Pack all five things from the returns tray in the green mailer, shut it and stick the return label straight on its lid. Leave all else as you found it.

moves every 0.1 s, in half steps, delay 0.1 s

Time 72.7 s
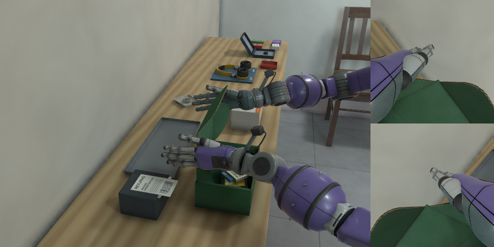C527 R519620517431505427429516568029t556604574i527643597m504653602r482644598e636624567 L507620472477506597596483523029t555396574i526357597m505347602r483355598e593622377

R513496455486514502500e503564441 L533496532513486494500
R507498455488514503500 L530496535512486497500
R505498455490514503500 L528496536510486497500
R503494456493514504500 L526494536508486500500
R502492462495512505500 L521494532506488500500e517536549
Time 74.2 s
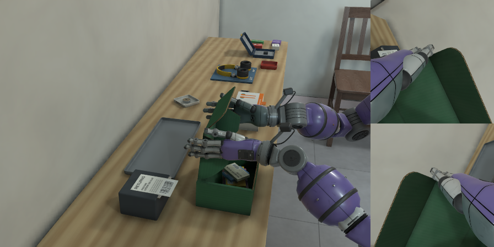C527 R525619501421487441439513578029t556604574i527643597m504653602r482647595e641648540 L520620482461488591592487538029t555396574i526357597m505347602r482353595e609648398

R532516487503498528500r500496505 L534516495513502526500r500504504
R532520487501496529500r500495505 L534520495513504526500
R532522487501494527500 L533520493512506524500r499504505
R532522489501490520500 L532520489511510518500r499504505
R533522493498486515500 L532518487511516511500
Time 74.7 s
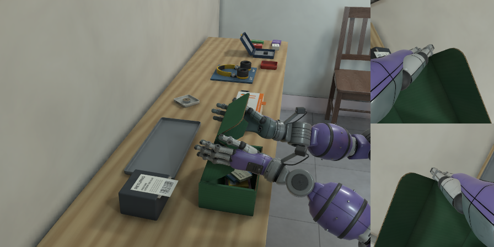C527 R533623499427472438436496577029t556604574i527643597m504653602r484645597e654657520 L528623480467472590593504535029t555396574i526357597m505347602r483354596e626656406

R535518499497480511500r497496504 L529516486508520508500
R535518499496478507500r496497503e528502528 L529518486507522502500r497504504
R534520497496482499500e530500542 L530522488503518497500
R531524494497488495500r496498503e530498534 L531526492500512494500r496503503
R527530491498494492500r495498503 L528530497498506494500r495503503
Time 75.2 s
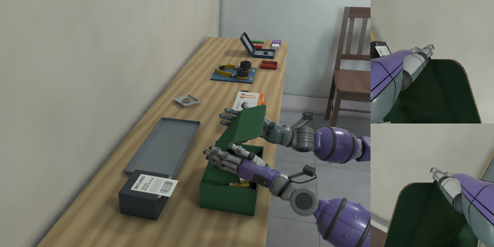C527 R542627499437468429427492568029t556604574i527643597m504653602r484644598e662659521 L536627475481468593597507523029t555396574i526357597m505347602r485356598e631656400

R520536489 L523534500498504494500
R517538487498500494500 L519538501498500494500r494503503
R513534488498500494500 L518536504498500494500
R506514492r494496504 L509514504
R495492497498494499500 L499492504501506496500r495503503
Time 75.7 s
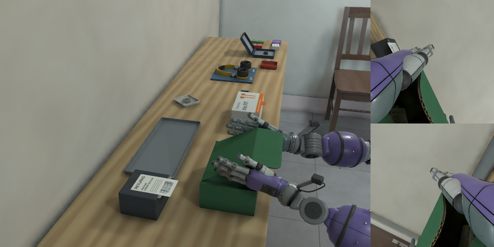C527 R547634498436471429427495568029t556604574i527643597m504653602r484645597e669659520 L541634474480471594597505523029t555396574i526357597m505347602r484356598e637656398

R489480499 L491480505r495503503
R488476501498494499500 L487476506
R486478502 L487478506
R486478502r499497503 L486480504r498502503
R490486503 L488486495r500502503
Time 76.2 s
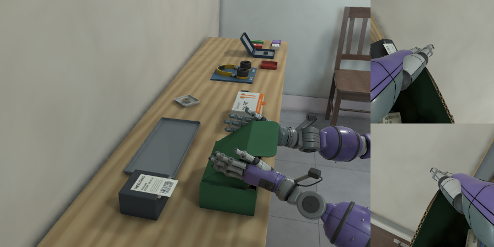C527 R545630499436472428426496567029t556604574i527643597m504653602r479644598e666658525 L538630474480472594598504522029t555396574i526357597m505347602r479356598e633655395

R497494503r500498503 L492494484r500501502
R502498506r501499502 L490498461r501501501
R502500508 L487496443498502501500r502499499
R504500515r502496504 L494486446488500503500r503498497
R506500523r502502497 L506476461475500507500
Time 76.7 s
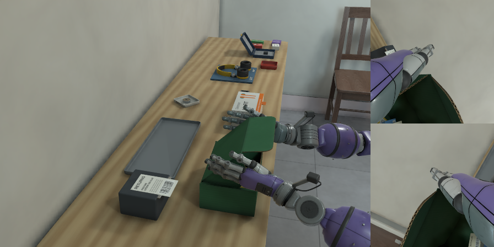C527 R545628500437471427425496566029t556604574i527643597m504653602r480643600e665657528 L536628466482473594598504520029t555396574i526357597m505347602r480357600e631652388

R510498528 L516468475465498507500
R508500529 L520466480463498508500
R506502530 L520464482461498510500e464416410
R502502531 L517464487459498511500e457404416
R495502528503498495500 L515464496461498510500e450398430
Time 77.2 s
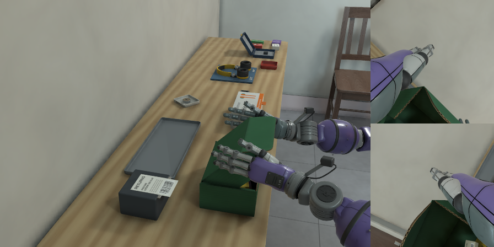C527 R546629507438471427425496566029t556604574i527643597m504653602r482645597e667656533 L540621460481502598597517519029t555396574i526357597m505347602r482355597e625637367

R489502528506498490500 L513468503461498508500e447398448
R484506525509498485500 L509472512461498508500e445404465
R481506522509498485500 L507476517461498510500
R479506522509498485500 L502476522461500510500
R479508524510498485500 L501480527461500510500
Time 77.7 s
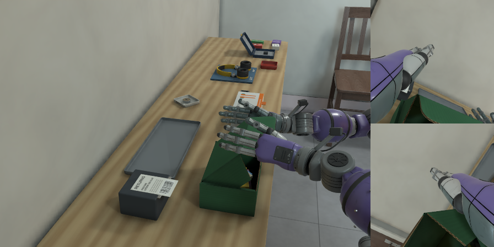C527 R543630514437482425424500565029t556604574i527643597m504653602r482645597e664650547 L542615462477533592594531513029t555396574i526357597m505347602r482355597e612613355

R479506524510498485500 L499480535459500511500
R478506525509498485500 L498482540459498511500
R477506523509498485500 L497482544459500509500
R477506523509496485500e474452548 L497484544459500509500
R478506520510496485500e473452545 L498484546461500510500
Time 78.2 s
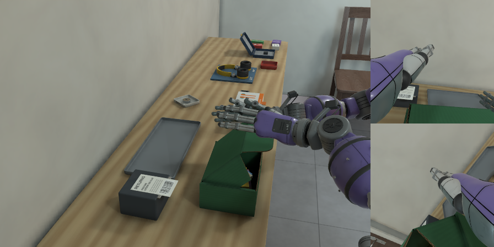C527 R537632519437496423423505563029t556604574i527643597m504653602r482645597e658639562 L542611471473561575592540500029t555396574i526357597m505347602r482355597e598607362

R478506518510498485500 L500484546461500510500
R475504515509498485500 L499484550461502510500
R472502512507498486500 L498482556461506510500e438474579
R463502508506498484500 L499484560461508508500e441466582
R457502501504500484500 L501486558463508508500e449464582
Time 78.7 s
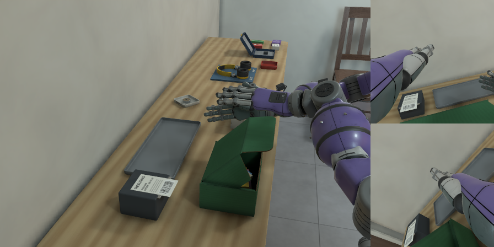C527 R531634523439509421422511562029t556604574i527643597m504653602r482645597e650627571 L541608483468580551587546483029t555396574i526357597m505347602r482355597e582604379

R451500494502500485500 L501486560463508508500
R452502490500500485500 L501486560463506508500
R449496489503500487500 L502486562461506508500
R454498490503500487500 L503488557463508508500
R471498493 L503492534477506506500
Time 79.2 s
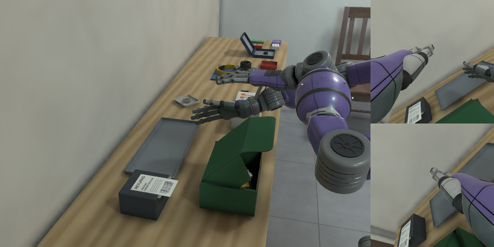C527 R518635522441518421424519562029t556604574i527643597m504653602r482645597e636616572 L541605497465591524583542463029t555396574i526357597m505347602r482355597e570594401

L501496512
hold
L500500500
R500500500
hold
hold
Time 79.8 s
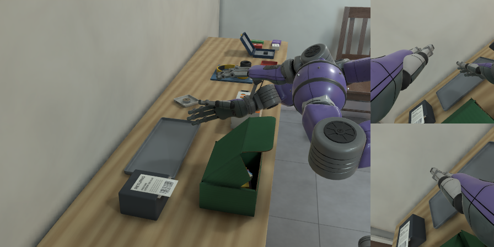C527 R516635521441520422424521562029t556604574i527643597m504653602r482645597e632613571 L541605500464591518581541458029t555396574i526357597m505347602r482355597e569591408

L499500502
hold
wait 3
Lt510507504i499504505m500502502r500500501
Lt523532520i497515515m499510509r501505506
Lt515562538i496524521m499524517r503515514
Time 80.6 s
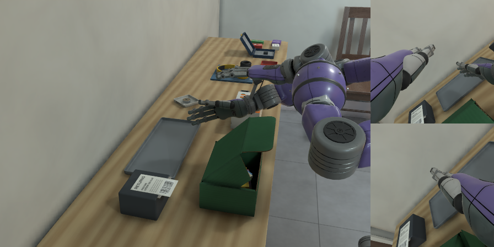C527 R516635521441520422424521562029t556604574i527643597m504653602r482645597e632613571 L541605500464591518581541458030t557397575i526358598m505347603r482355597e569591408

Lt481586546i496532522m499537519r504525518
Lt442588532i497523514m500534514r504525516
Li499515507m500522507
Lt469529500m500511502r502515506
Lt488512497r501510503
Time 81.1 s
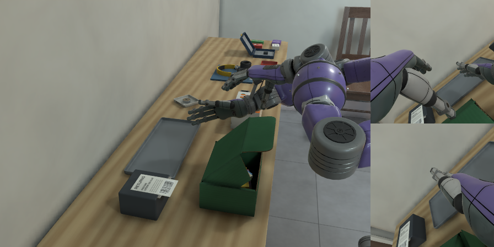C527 R516635521441520422424521562029t556604574i527643597m504653602r482645597e632613571 L541605500464591518581541458096t523505625i521395624m504391625r487385619e569591408

Lt494505498
Rt501499501i499493506m500496503r501499501 Li500498499
Rt504497501i498470516m500479514r501489509
Rt503496504i497449512m500453517r503466517
Rt505495503i497451502m500444507r503449511
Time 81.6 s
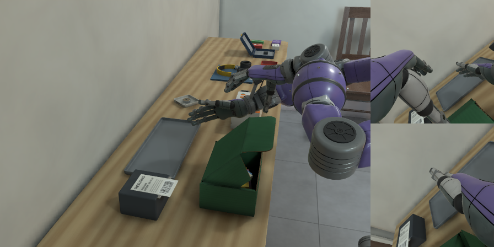C527 R516635521441520422424521562015t557603575i525625610m504641612r483638603e632613571 L541605500464591518581541458096t515512623i521398625m504394625r488393621e569591408

Rt505494504i498466492m500454496r503450499
Rt505495503r502468494
Rt504497502m500490496
Rr501494498
Rr500497498
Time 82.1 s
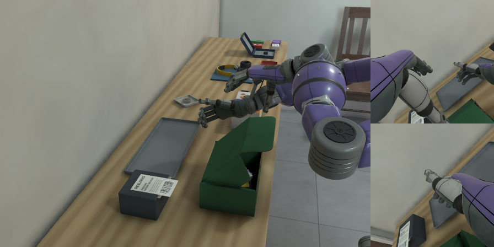C527 R516635521441520422424521562000t564596580i523580605m504585612r487581608e632613571 L541605500464591518581541458096t515512623i521399626m504394625r488393621e569591408

hold
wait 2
R499538482500498494500 L509512504500498500500t500495502i499500500m500503500r500503500
R501576465501498487500 L517524510t500492502i500502500m500505500r500505500
R503592456501496487500 L523532515499496498500i500502500r500505500e500514515
R507578463501496489500 L523532515t500494500m500505500r500505500e501510518
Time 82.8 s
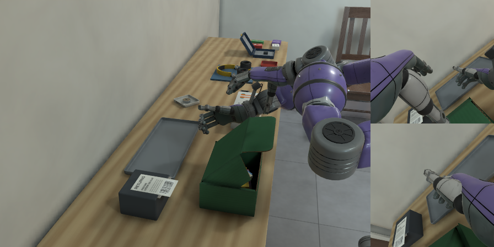C527 R516639519442522421424523561000t565596580i523580605m504584612r487578606e630616569 L542606501463591518582541459096t515511623i521399626m504395625r488395622e569592410

R514554474 L523530515500496500500m500505500r500505500e501512518
R516534483 L522532513t499496500i500499498m500505500r500505500
R511512493 L518532506i500492498m500505500r500505500
L515534500501500502500t500490501i500498499m500502500r500502500
L512538497t500498500i500498499m500502500r500502500
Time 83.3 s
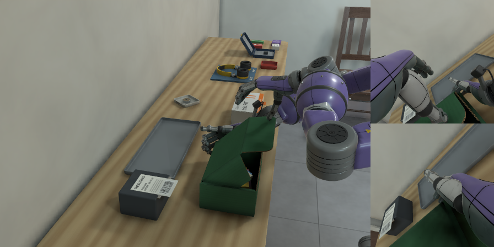C527 R519654511445526420425527560000t565596580i523580605m504584612r487578606e631623564 L548615504463591517583540461083t515501624i521403626m504404625r488404621e569596414

L511540495501500504500t500497500i500507500m500505500r500505500
L509540495503500503500i500509499
L503540497503500503500t500497500i500510500m500505500r500505500e506520490
L498540499501500504500i500503500m500504500r500503500e504518493
L492538500502500506500i500505500m500505500r500505500e506520492
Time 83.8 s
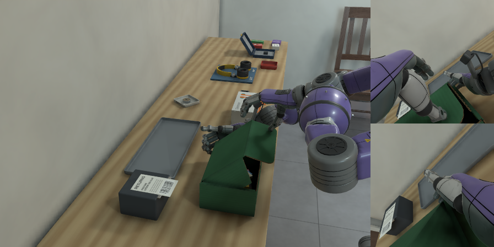C527 R519654511445526420425527560000t565596580i523580605m504584612r487578606e631622564 L551624503461590519582543462072t515497625i521410625m504410625r488410621e571602412

L488538501502500506500t500496500e506520492
R500500500 L486536502503500505500m500505500r500505500
L482532503i500503500m500503500
L478530504502500506500t500495500i500505500m500504500r500504500
L474526505502500506500
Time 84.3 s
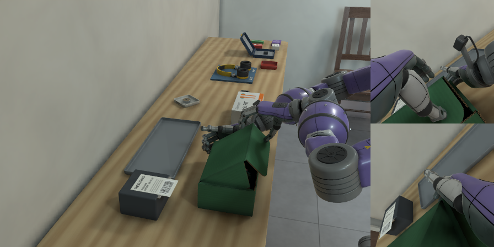C527 R519654511445526420425527560000t565596580i523580605m504584612r487579606e631623564 L548633504458588520580547462065t515496624i521415625m504416625r488416621e572607410

L474522505503500505500t499495500
L480514503r500503500
Rr500498500 Lt499492500i500503500m500502500r500505500
hold
hold
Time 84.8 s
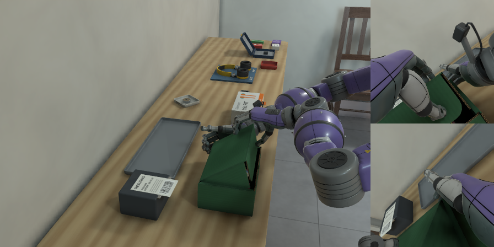C527 R519654511445526420425527560000t565596580i523580605m504584612r487579606e631623564 L544637505455587521579549463058t516493624i521420625m504419625r488421621e573609410

hold
Lt499496500i500497500m500499500r499496500
L499502498t499496500
Rr500498499 L505512497t499495500
L511522495t499495500r500498500
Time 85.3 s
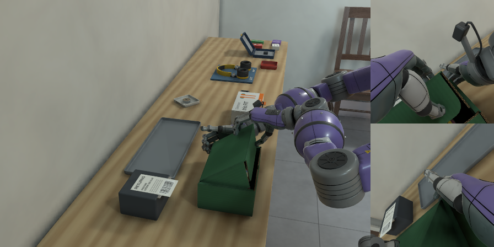C527 R519654511445526420425527560000t565596580i523580605m504584612r487579606e631623564 L544638504455587521579549463055t516490624i521419625m504420625r487420621e573610410

L513524494t499495500e505508495
L509518495500502500500
L508516498i501502500
Rr501498499 L508518498498500499500t499498500i501502500m500499500r500499500
L510518497493500487500
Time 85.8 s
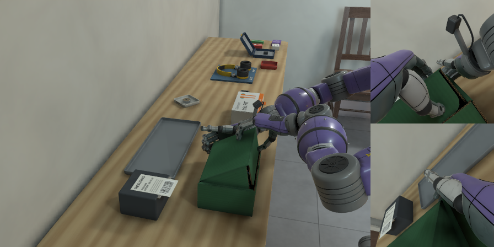C527 R519654511445526420425527560000t565596580i523580605m504584612r487579606e631622564 L547642503455587522578550463056t515488625i521416625m504418625r487418621e574611409

L512516497488500476500t499500500i501500500m500497500r500496500
L514518496485500469500t499502500i500499500
L515522496485500469500t500504500
Rr499498500 L515526496486500473500t500506500i499498500m500497500r500497500e494490510
L514528496490500480500
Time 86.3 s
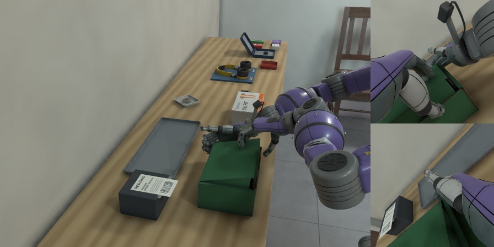C527 R519654511445526420425527560000t565596580i523580605m504584612r488578605e631623564 L550647502474596512587529459061t514490625i521414625m504413625r487415621e574611410

L510526497492500486500t501504500i500497500m500498499r500497500
L506522498i500498500
L504518499499500496500
L499510498t500501500m500502500
R493494506r500500501 L485472491501500504500m500503501
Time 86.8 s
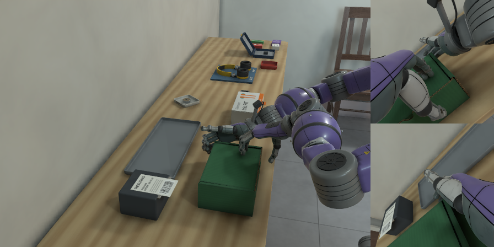C527 R519654511445526420425527560000t565596580i523580605m504584612r487577605e631623564 L553653501482598508589520458070t515494625i521411625m504408624r487411621e574611411

R487484512500502500500 L468434480503498510500t500498500i500503500m500504501r500503500e490468478
R489460513501502502500r500501500 L445420463507494519500t500492500i500509500m500507501r500509500e491460459
R498438509 L431434450511492524500t500489500i500512500m500512500r500512500e498468445
R513428503499500504500 L425460443510492522500t500489500i500512500m500512500r500512500e506482438
R529432492500500506500r500501500 L424482440508492521500t500490500i500512500m500512500r500512500e513492439
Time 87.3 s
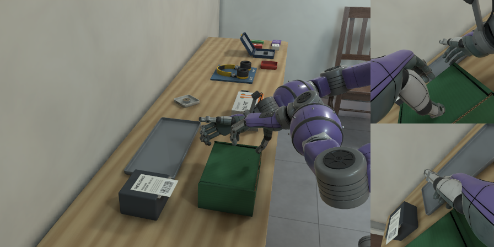C527 R517645514444525421425526561000t565596580i523580605m504584612r487578606e630618567 L540638493469594512587533463052t515486625i521421625m504419625r487421622e572605404

R551458480500500506500 L426496439507494519500t500491500i500510500m500511500r500505500e516496444
R567480472499500504500 L426502439507494519500t500492500i500505500m500505500r500505500
R576494467499500504500 L428502440507494517500t500497500i500504500m500505500r500503500
R576496465499498504500 L426502439507494517500i500501500m500501500
R555508475e536520505 L426500439507494519500t500494498i500505499m500503499
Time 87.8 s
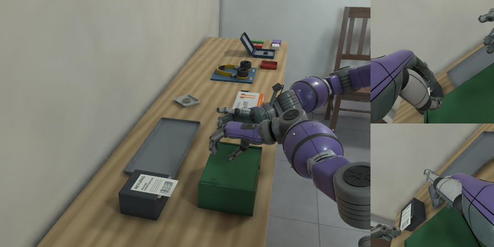C527 R531637509443523421424523561000t565596580i523580605m504584612r487578606e640620572 L523637479455588515583547469030t515476625i521431625m504430625r487430622e577604389

R533520485e523514500 L426502439507494519500t500498500i500501500m500501500
R515524494e514514496 L425506443507494519500t500495499i500503500m500502500
R505520497e509512494 L426514447507494517500t500491498i500504499m500503499
R502516499e505510495 L434528462506496513500t500501500i500499500m500499500
R500512500e503506497 L445536481504498507500m500499500
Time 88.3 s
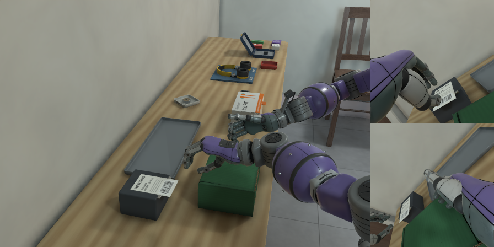C527 R539641505443522420424522561000t565596580i523580605m504584612r487578606e646624571 L503638465441579517576561476020t515470623i521436625m504434625r487432622e581606381

R501514502e501506498 L456546499
R500510500e501504498 L466546505
R500506500e501504498 L481532505
Re501502498
R500504500
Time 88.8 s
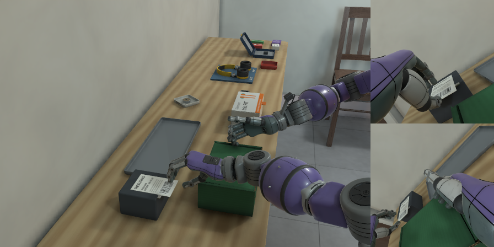C527 R539643505443522420423522561000t565596580i523580605m504584612r487578606e646626571 L493648463439577518574564478025t515473624i521433625m504433625r487432622e581611386

hold
L498504501
L488518503
L476532504
L473534507
